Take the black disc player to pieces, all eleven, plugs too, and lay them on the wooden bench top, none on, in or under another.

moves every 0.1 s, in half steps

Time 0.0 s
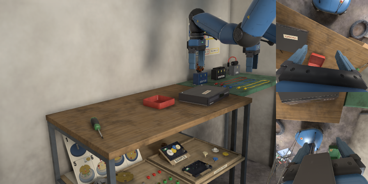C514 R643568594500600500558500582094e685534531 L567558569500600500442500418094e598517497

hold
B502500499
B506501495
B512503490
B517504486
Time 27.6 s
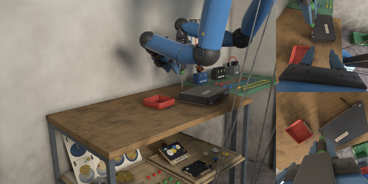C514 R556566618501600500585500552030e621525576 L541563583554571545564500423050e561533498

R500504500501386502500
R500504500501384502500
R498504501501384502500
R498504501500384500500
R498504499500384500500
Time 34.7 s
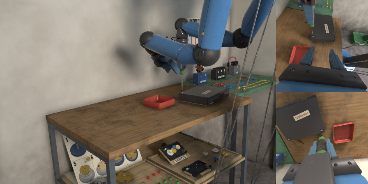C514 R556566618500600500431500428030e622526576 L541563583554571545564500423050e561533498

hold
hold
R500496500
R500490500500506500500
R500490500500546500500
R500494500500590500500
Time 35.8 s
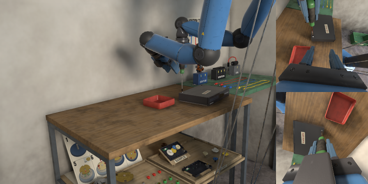C514 R556565618500600500407500537030e622526576 L541563583554571545564500423050e561533498

R500498500500614500500
R500500500500612500500
R500500500500612500500
R500498500500614500500
R500498500500614500500
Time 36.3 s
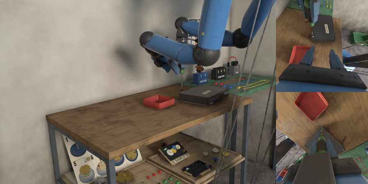C514 R556565618500600500479500598030e622525576 L541563583554571545564500423050e561533498

R500498500500612500500
R500500500500612500500
R500500500500614500500
R502498499500614500500
R502498499500614500500
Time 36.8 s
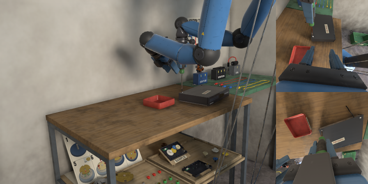C514 R556565618500600500583500556030e621525576 L541564583554571545564500423050e561533498

R502500499500614500500
R500500500500612500500
R500498500500612500500
R500498500500612500500
R502500499500606500500
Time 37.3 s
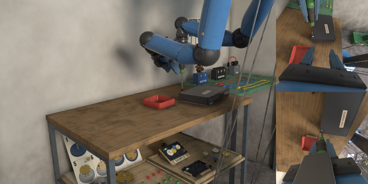C514 R556565618500600500589500454030e621525576 L541564583554571545564500423050e561533498

R502506499500566500500
R500512500501516502500
R500510500501456502500
R500504500500410500500
R500504500500390500500
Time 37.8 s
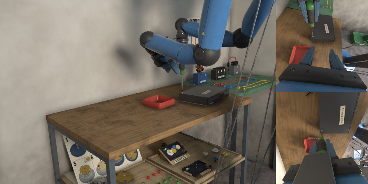C514 R556566618500600500591500459030e622526576 L541563583554571545564500423050e561533498

R499504502500386500500
R499504502500384500500
R500504500500384500500
R500504500502384501500
R500504500501384502500
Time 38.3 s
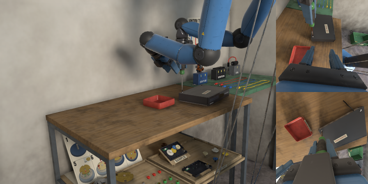C514 R556566618500600500579500561030e622526576 L541563583554571545564500423050e561533498

R498504501500386500500
R498504501500386500500
R500504500501384502500
R500504500501384502500
R500504500501384502500
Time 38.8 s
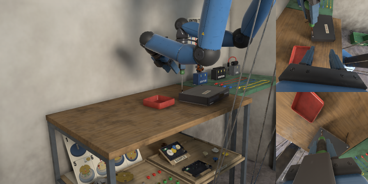C514 R556566618500600500484500599030e622525576 L541563583554571545564500423050e561533498

R498504501501386502500
R498504501501384502500
R500504500500384500500
R500504500501386502500
R500504500501384502500
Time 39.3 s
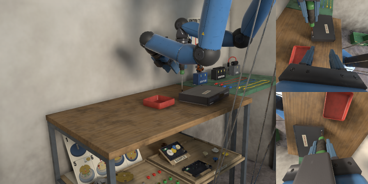C514 R556566618500600500406500533030e622526576 L541563583554571545564500423050e561533498

R500504500500384500500
R500504500500384500500
R500504500500386500500
R500504500500394500500
R500504500500432500500
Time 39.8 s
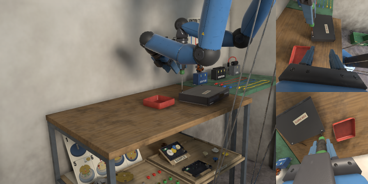C514 R556566618500600500419500441030e621525576 L541563583554571545564500423050e561533498

hold
hold
R502504499501498502500
hold
R500504500
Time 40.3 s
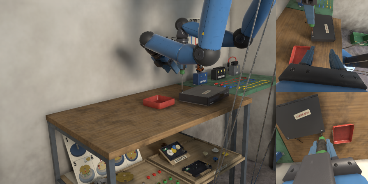C514 R557566618500600500432500426030e622526576 L541563583554571545564500423050e561533498

hold
R500496500
R500490500500508500500
R500490500500548500500
R500494500500590500500
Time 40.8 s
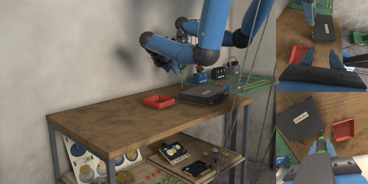C514 R556565618500600500416500446030e622526576 L540564583554571545564500423050e561533498

R500498500500608500500
R499498498500612500500
R499500498500612500500
R500500500500612500500
R500500500500612500500
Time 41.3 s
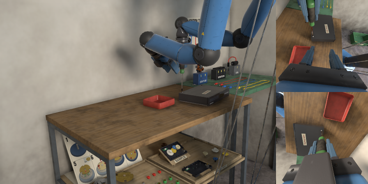C514 R556565618500600500412500547030e622526576 L541564583554571545564500423050e561533498

R500498500500614500500
R500498500500614500500
R500498500500612500500
R500500500500614500500
R500500500500614500500
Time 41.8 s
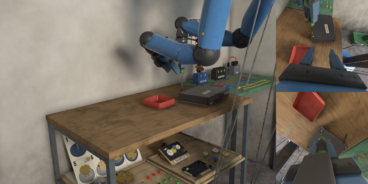C514 R556565618500600500500500600030e621525576 L541564583554571545564500423050e561533498

R500498500500612500500
R500498500500612500500
R500498500500614500500
R500498500501614502500
R502500499501612502500
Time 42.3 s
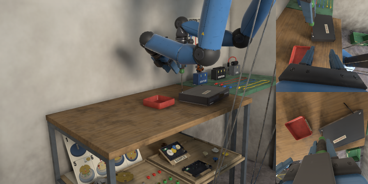C514 R556564618500600500588500547030e621525576 L541564583554571545564500423050e561533498

R502500499500612500500
R500498500500614500500
R500498500500614500500
R502500499500614500500
R502500499500606500500
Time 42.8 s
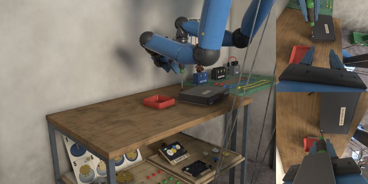C514 R556565618500600500583500445030e621525576 L541564583554571545564500423050e561533498

R500506500500564500500
R500512500500514500500
R500510500500456500500
R500504500500410500500
R500504500500390500500
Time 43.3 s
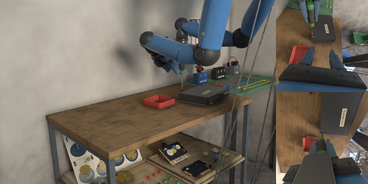C514 R556566618500600500595500469030e622525576 L541563583554571545564500423050e561533498

R501504502500386500500
R501504502500384500500
R500504500500384500500
R500504500501384502500
R500504500501384502500
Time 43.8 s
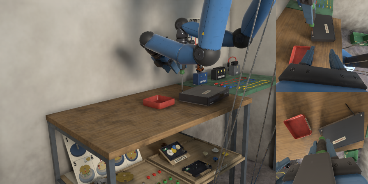C514 R556566618500600500572500569030e622525576 L541563583554571545564500423050e561533498

R498504501500386500500
R498504501502386499500
R500504500501384502500
R500504500501384502500
R500504500501386502500
